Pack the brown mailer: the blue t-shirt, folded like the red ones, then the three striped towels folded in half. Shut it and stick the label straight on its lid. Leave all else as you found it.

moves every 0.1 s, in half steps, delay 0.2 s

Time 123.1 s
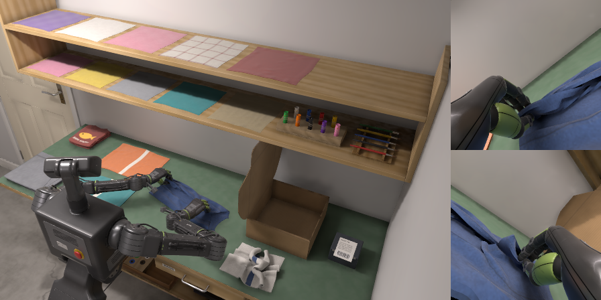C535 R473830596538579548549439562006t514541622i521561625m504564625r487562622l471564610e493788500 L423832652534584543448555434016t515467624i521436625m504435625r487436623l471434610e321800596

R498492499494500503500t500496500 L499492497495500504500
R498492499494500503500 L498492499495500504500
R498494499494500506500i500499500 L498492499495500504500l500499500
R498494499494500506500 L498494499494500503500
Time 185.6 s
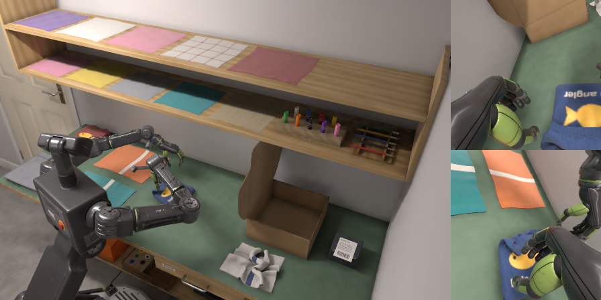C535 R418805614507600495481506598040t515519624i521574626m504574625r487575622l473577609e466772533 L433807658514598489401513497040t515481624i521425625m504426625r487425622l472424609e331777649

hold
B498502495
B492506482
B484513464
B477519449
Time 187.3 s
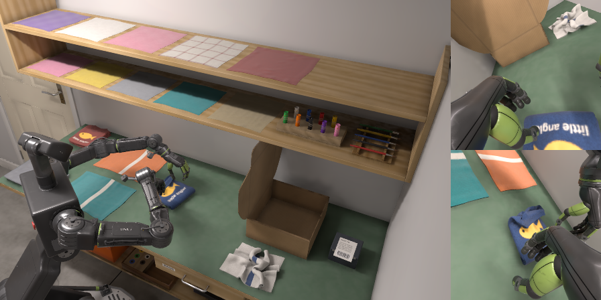C535 R416805592505600493507506600040t515519624i521574626m504574625r487575622l473577609e441772501 L442807630511598486404514523040t515481624i521425625m504426625r487425622l472424609e341777648

hold
hold
hold
R498492499 L497492498
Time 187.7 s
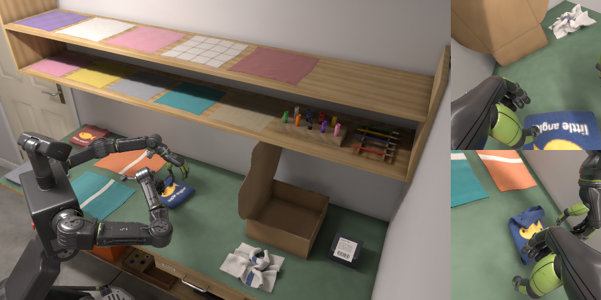C535 R417806592505600493507506600040t515519624i521574626m504574625r487575622l473577609e441772501 L442807630511598486404514523040t515481624i521425625m504426625r487425622l472424609e341777648

R498478499e500482500 L498478499e503482499
R499462497e500466500 L498460499e504464497
R499452497e500454500 L499450497e504454497
R499452497e500454500 L499454497e503456499
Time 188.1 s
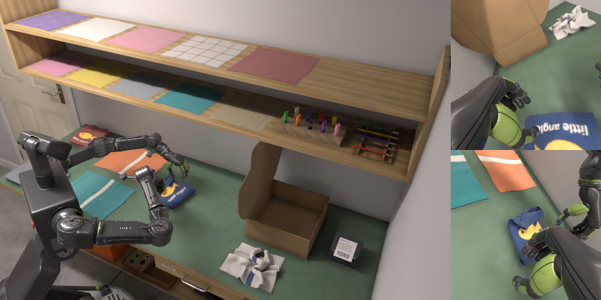C535 R416801592506600493507506600040t515519624i521574626m504574625r487575622l473577609e441768501 L442802631511598486404514523040t515481624i521425625m504426625r487425622l472424609e341773648

R499460497e500462500 L499460497e503460499
R499474497e498474499 L498474499e501472498
hold
hold
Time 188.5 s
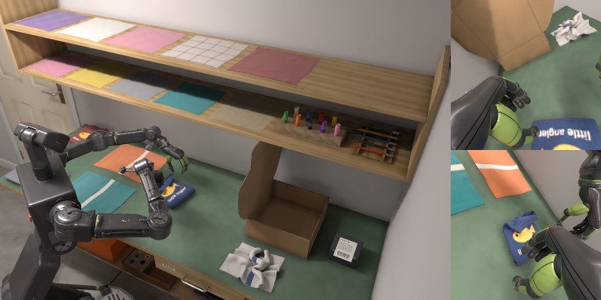C535 R417793592506600493507506600040t515519624i521574626m504574625r487575622l473577609e441759501 L442794630511598486404514523040t515481624i521425625m504426625r487425622l472424609e341765648

L497498496
hold
hold
R500502500500504500500 L501500498
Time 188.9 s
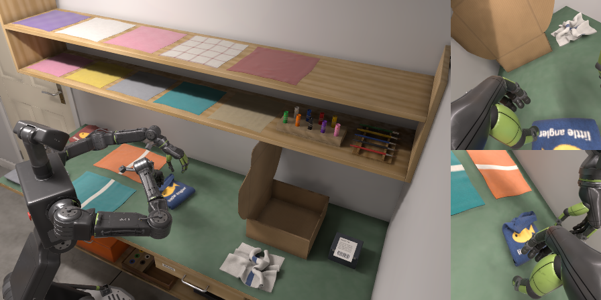C535 R417793592505600493507506600040t515519624i521574626m504574625r487575622l473577609e441759501 L442794630511598486404514523040t515481624i521425625m504426625r487425622l472424609e341765648

R501506503503508499500 L503506499502500501500l500499500
R504514505504512497500 L507514499503498502500
R509522509504518497500i500501500m500501500r500501500l500501500 L512520500503498504500m500499500r500499500
R511528513505526498500 L513528501503498504500
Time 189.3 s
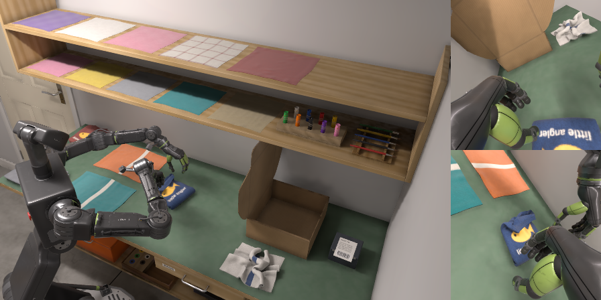C535 R417795593506600494513505599040t515519624i521574626m504574625r487575622l473577609e441761501 L443796631510599487403513523040t515481624i521425625m504426625r487425622l472423609e342765647

R513530514507528499500t500499500 L515532502505498503500t500501500i500499500
R513532514506528497500 L516532500505498503500
R513532514506530497500r500501500l500501500 L516530500504496505500l500499500
R511532513506530497500 L516532500504496505500
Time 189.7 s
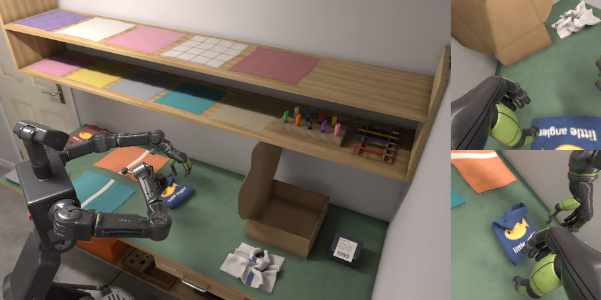C535 R420802596506600497532501595041t515519624i521575626m504575625r487575622l473577609e439765503 L447803632507599490403509522042t515481624i521425625m504425625r487424622l472423609e346767644

R511532513506530497500t500499500i500501500m500501500 L517532503505498503500m500499500r500499500
R513534514506530497500 L516532500505498503500
R512532516506528497500r500501500 L516532500504498505500t500501500i500499500l500499500
R513532514506528497500 L515532502504498505500
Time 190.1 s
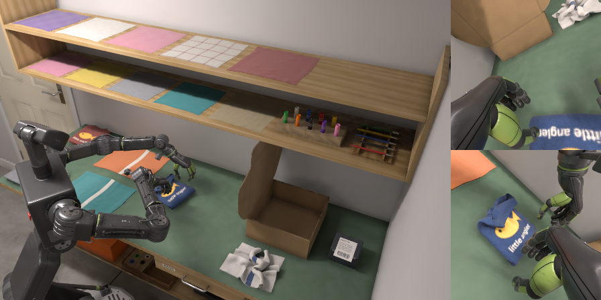C535 R423809600507600500553496585043t515518624i521576626m504576625r487576622l473578609e437771507 L451811632504600493402505520042t515482624i521425625m504424625r487424622l472422609e351768640

R513532514508530498500m500501500l500501500 L518532501505498503500
R513532514506530497500e485520524 L516532500505496503500
R512534516506530497500t500499500i500501500e484518525 L515532502505496503500t500501500i500499500m500499500r500499500
R515532515506530497500 L515532502504498505500
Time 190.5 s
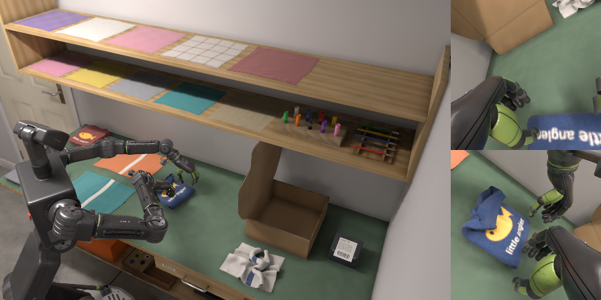C535 R426817604508600503570492571044t515518624i521576626m504577625r487577622l472579609e433776511 L454818633501600496402501518044t515482624i521424625m504424625r487423622l472421609e356770636

R513532514506528497500r500501500l500501500 L516530500504498505500l500499500
R511528513506526497500 L516526500505498503500
R509524509506522497500 L512524500503498502500
R505516507504516497500 L507516499502498501500
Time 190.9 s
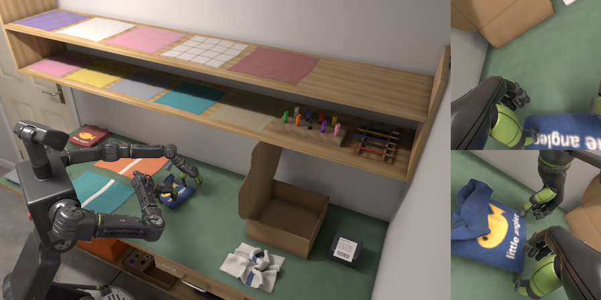C535 R430824607511599506583488554045t515517624i521577626m504577625r487578622l472580609e429781517 L458825634497600499401497516045t515483624i521423625m504423625r487423622l472421609e362770629

R503510504501510498500 L503508499
L501500498
R498500499 L498498499502500501500
R498498499
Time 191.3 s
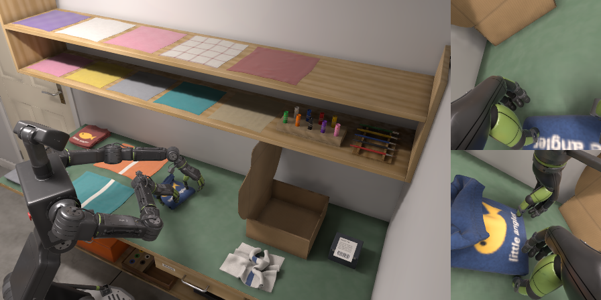C535 R431827608512599506587486546045t515517624i521577626m504577625r487578622l472580609e427783519 L459828635497600500401497516045t515483624i521423625m504423625r487423622l472420609e364770626

hold
hold
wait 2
R498496499 L495498497
hold
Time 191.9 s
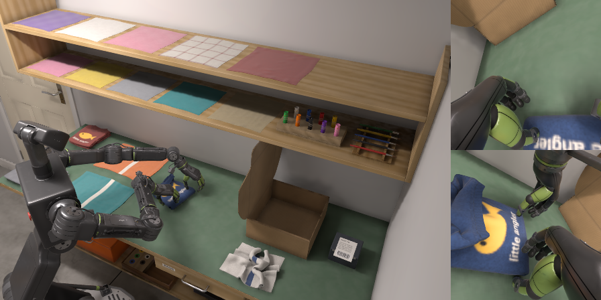C535 R431827609513599506587486547045t515517624i521577626m504577625r487578622l472580609e426783519 L460828635496600501401496516045t515483624i521423625m504423625r487423622l472420609e365770626

hold
R498498499
hold
R498500499 L497498498
R498504499 L497502498
R498510499 L497510498
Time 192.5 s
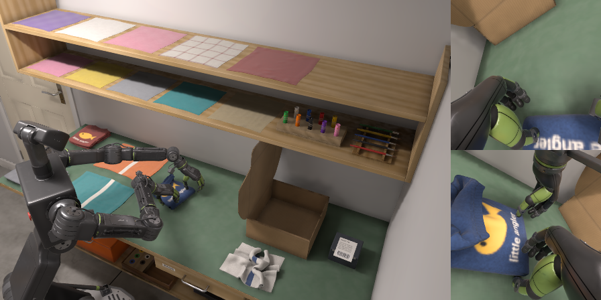C535 R431827609513599506587486547045t515517624i521577626m504577625r487578622l472580609e426783519 L459828635496600501401496516045t515483624i521423625m504423625r487423622l472420609e364770626

R499518497 L497518498
R499522497 L497522498
R499524497 L494524499
R498520499 L494520499
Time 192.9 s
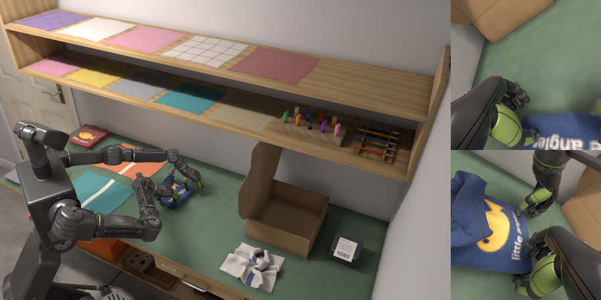C535 R431831609512599506587486547045t515517624i521577626m504577625r487578622l472580609e425785519 L459832635496600500401496516045t515483624i521423625m504423625r487423622l472420609e365772625

R499512497 L496514500
R499506497 L496512500t500500501
R501504498
Rt500503500i500498500m500499500r500494500l500494500 Lt500498500i500501500m500501500r500506500l501506500
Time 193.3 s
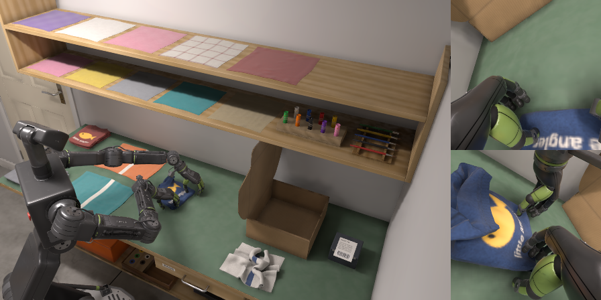C535 R431834609513599506587486547045t515517624i521578626m504577625r487578622l472580609e425786519 L459834635496600501401496516046t515484624i521423625m504423625r487423622l472420609e366772623

R503502502t501509499i500495499m500497499 L493512501499500497500t500492499i500504499m500503499
R505502503t501514498i500493499m500496499 L491510500t500498500i500501500m500501500l500505500
R506502501t501516497i500491498m500495499r500497500l500497500 L491510500499500497500t500492500i500503500m500502500l500502500
R506502501501500503500t500510498i500493499r500497500l500497500 L491510500500500496500t500502501i500503501m500504501
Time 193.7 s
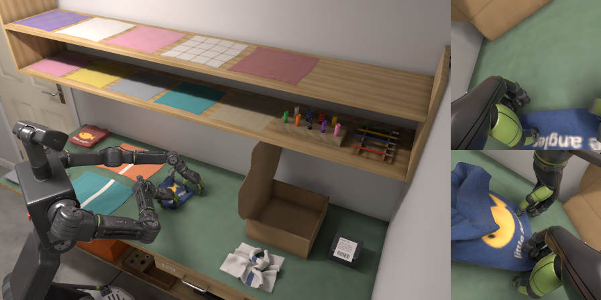C535 R431834609513599506587486547035t516524623i521574625m504574624r487572622l472574609e424786519 L458834635497600500401497516042t515482624i521425625m504425625r487428622l473426609e365773624

R506502501t500509498i500492499m500496500r500496500l500496500 L491510500i500504500m500505500
R506502501499500502500t500507499i499493499m500496500r500496500l500496500 L491512500499500497500t500496500i500502500m500502500r500503500l500503500
R504502500i499493499m500496500r500497500l500497500 L490512501499500497500i500504500m500503500r500502500l500502500
R503502502t500505499i500493499m500497500r500496500l500496500 L490512501499500497500t500496500i500505500m500505500r500504500l500504500
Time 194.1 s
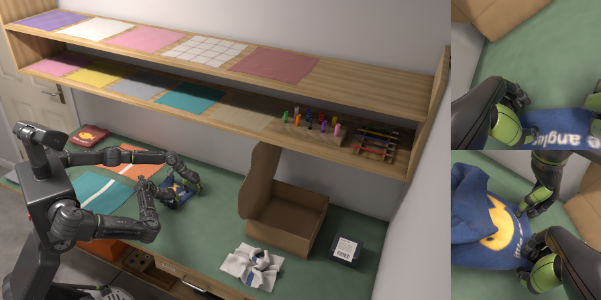C535 R433834610512599507587486547017t516536621i521568624m504569624r487568622l472570609e425786519 L458834635499600501401499516037t515480624i521429625m504429625r487429622l473427609e363774626

R503502502t500504499i500494499m500497500r500496500l500496500 L491512500499500497500t500496500
R506502501499500502500t500504499i500495499m500497500 L491512500499500497500i500505500m500505500r500504500l500504500
R506502501t501504499i500495499r500497500l500497500e503492504 L493512501499500497500t500496500i500503500
R504502500499500502500m500498501 L493512501499500497500
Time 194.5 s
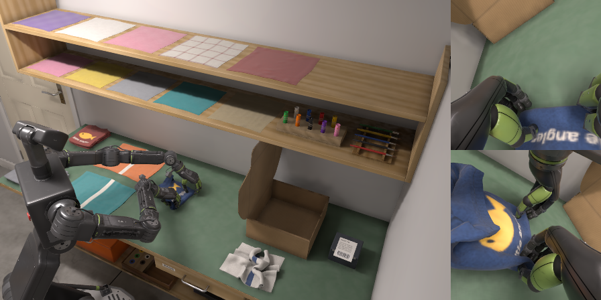C535 R434834610512599506587487547008t516540621i521562623m504564623r487564622l472566609e425786520 L457834635500600500401500516028t515476624i521434625m504434626r487433622l472431609e361775628

Rt501504499i500496500r500498500l500498500 Li500502499m500502499r500506500l500506500
Rm500499501r500498500l500498500 Lt501491499i500505499m500504499r500506500l500507500
Rt500504499 Lt501485497i500508498m500505498
Rt500502500m500499501r500498500l500498500 Lt501484496i499508498r500503500
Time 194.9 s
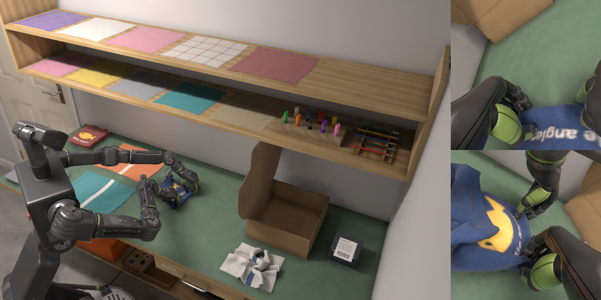C535 R434834611511599506587487547005t516541621i521560624m504562623r487561622l472563609e425785520 L457834635501600500401501516022t515474624i521437625m504436625r487439622l472437609e360775628

Rt500499501i500499500m500500501r500498500 Lt501485496i499506498m500504499r500503500l500502500
Rt500497502i500500501l501498500 Lt501491498r500503500l500502500
Rt500496502r500498500 Lt500496499i500501500l500502500
Rt500496501i500501501l500498500 Lt500499500i500500501m500501500r500502500l500502500
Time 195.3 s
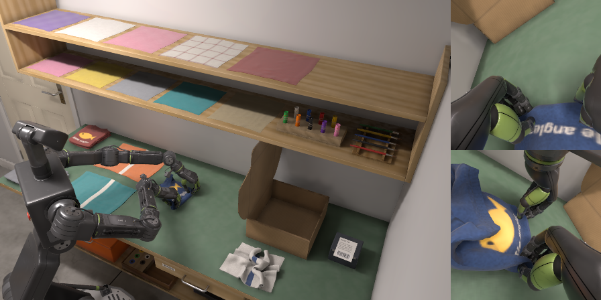C535 R434834611511599506587487547007t516538623i521560624m504561624r487559622l472561609e425785520 L456835636501600500401501516007t516465622i520444623m504440624r487443622l472441609e360776629

Rm500500501r500498500l500498500 Lt500501501i501499501l500502500
Lt500502501r500502500
Rt500498501 Lm500501500
Lt500502501i500499501m500501501l500501500
Rt500500501 Lt500501501
Rt500505499i500498500m500499501 Lt500496500i500502500m500502500
Rt500507498m500498500r500499500l500499500 L497508498t501491498i499506498m500504499r500501500l500501500
Rt501512496i500494499m500497500 Lt501487496i499508497m500505498r500502500
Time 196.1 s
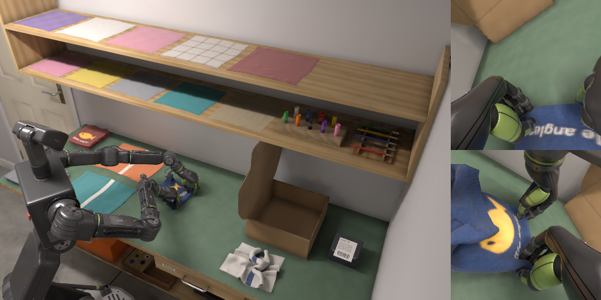C535 R435834611511599506587487547010t515535624i521559625m504560624r487557622l473559609e425785520 L457834635502600500401502516010t515466623i521442625m504441625r487446622l472444609e360776629

R499504497t501513495i500493498m500496499r500498500 L497506498t501487496i499507498m500505498l500502500
Rl500499500 Li500506498
Ri500493498m500496499l500499500 L498504499m500504499r500501500
R497502496t501510497 Lt501489497i500506498m500504499r500501500l501501500
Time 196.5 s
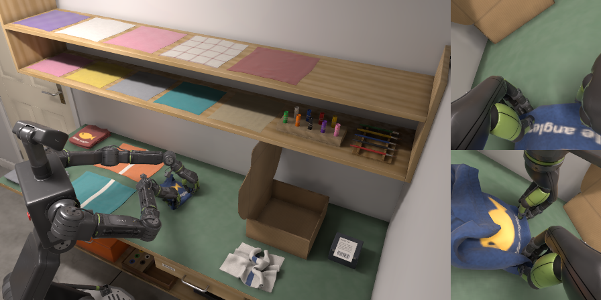C535 R435834611512599506587487547002t516541622i521558625m504559624r487555622l472557609e425784520 L456834635501600500401501516002t515462622i520446624m504444624r487448622l472446609e359776629

Rl500499500 L497504498i500507498m500504499r500502500l501501500
Rt501511496r500499500l500499500 Lm500505499l500502500
Ri499492497m501496499r500498500l500498500 Lt501488496i500508497m500505498r500502500l500502500
Rt501511496 Ll500502500
Li499508497m501505498
Lr500501500
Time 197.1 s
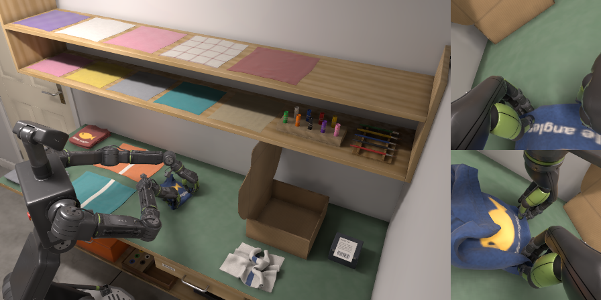C535 R435834611511599506587487547002t516541623i521558625m504558625r487553622l472555609e425784520 L456834635502600500401502516001t515462623i521447625m504445625r487450622l472449609e359776629

hold
Rm500495498 Lm500505498
R497498498 L496500500t501487496
R494492499 L496492500501500498500
R493480501 L492480502500500496500i499509497r500501500l500501500e489494519
R493466501 L491466504m500506498e483486523
